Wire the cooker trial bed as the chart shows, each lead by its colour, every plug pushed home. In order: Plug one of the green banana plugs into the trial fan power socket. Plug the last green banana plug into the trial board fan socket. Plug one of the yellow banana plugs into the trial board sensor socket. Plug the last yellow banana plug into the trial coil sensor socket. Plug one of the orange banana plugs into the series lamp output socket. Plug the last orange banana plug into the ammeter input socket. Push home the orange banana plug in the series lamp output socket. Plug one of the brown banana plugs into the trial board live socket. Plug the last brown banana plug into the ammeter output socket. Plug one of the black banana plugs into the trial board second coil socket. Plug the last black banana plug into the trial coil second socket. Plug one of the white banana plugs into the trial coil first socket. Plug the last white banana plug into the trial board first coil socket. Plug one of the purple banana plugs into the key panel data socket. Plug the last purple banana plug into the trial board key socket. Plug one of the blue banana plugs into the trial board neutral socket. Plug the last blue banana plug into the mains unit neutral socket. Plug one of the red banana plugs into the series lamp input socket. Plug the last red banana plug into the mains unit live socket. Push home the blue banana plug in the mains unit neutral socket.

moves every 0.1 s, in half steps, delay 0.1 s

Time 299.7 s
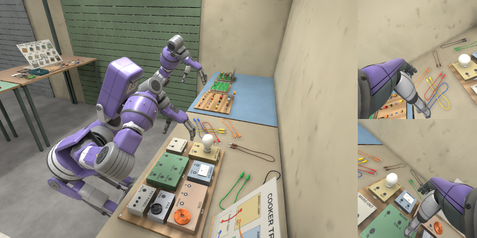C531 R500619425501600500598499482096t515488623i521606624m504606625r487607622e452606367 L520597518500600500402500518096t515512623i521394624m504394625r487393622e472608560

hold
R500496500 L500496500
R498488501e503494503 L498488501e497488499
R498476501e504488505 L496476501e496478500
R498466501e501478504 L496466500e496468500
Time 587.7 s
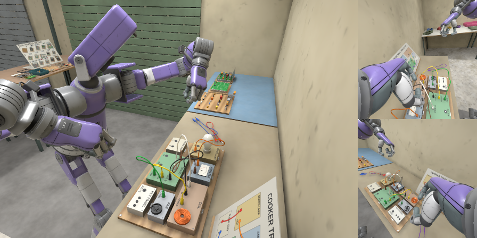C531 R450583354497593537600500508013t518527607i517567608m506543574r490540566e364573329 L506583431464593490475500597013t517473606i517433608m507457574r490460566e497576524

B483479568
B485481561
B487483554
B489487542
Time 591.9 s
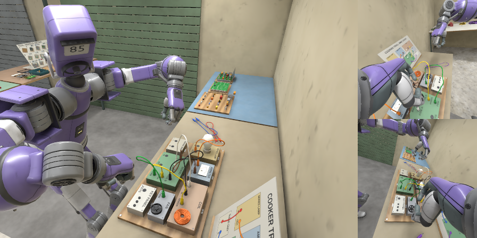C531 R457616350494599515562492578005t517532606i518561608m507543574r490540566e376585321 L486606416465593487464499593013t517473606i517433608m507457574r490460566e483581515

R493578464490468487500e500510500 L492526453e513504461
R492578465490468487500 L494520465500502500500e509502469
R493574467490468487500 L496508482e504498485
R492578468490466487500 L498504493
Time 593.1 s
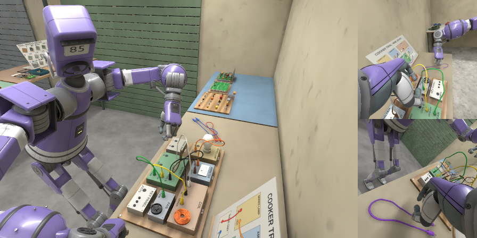C531 R454662333514599500504500600005t517532607i518562608m507543574r490540566e381596322 L485611407465593488466500594013t517473606i517433608m507457574r490460566e485581508

R500524500
hold
hold
hold
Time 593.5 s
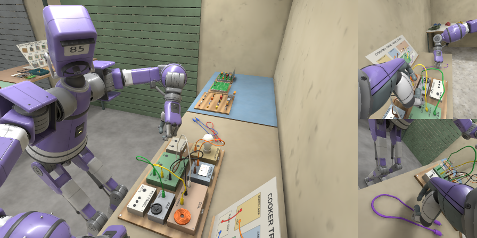C531 R454668333514599500503500600005t517532607i518562608m507543574r490540566e383598322 L485611407465593488466500594013t517473606i517433608m507457574r490460566e485581508

hold
R500516497e504500501
R500532497e509504502
R501534498
R501530498
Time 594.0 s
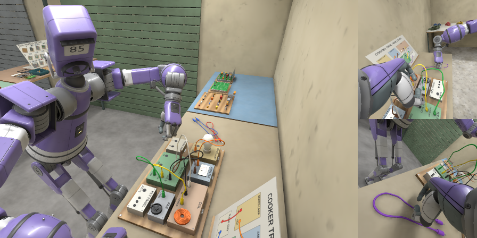C531 R454672333514599500503500600005t517532607i518562608m507543574r490540566e384599322 L485611407465593488466500594013t517473606i517433608m507457574r490460566e485581508

R498524499
R498518499
R500510500
hold
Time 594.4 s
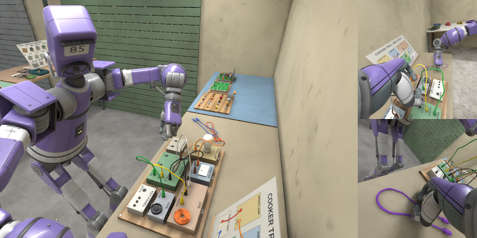C531 R454677333514599500503499600005t517533607i518561608m507543574r490540566e385601323 L485611407465593488466500594013t517473606i517433608m507457574r490460566e485581508

hold
Rt500505500i500495501
hold
hold
Ri501495500
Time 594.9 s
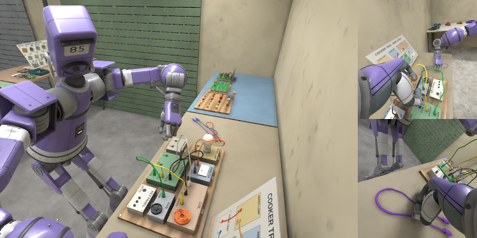C531 R454677333514599500503499600000t518537607i518557608m507543574r490540566e385601323 L485611407465593488466500594013t517473606i517433608m507457574r490460566e485582508

R500506497i501495500
Rt500501500
Rt500502500i500496500
Rt500504500i500496500
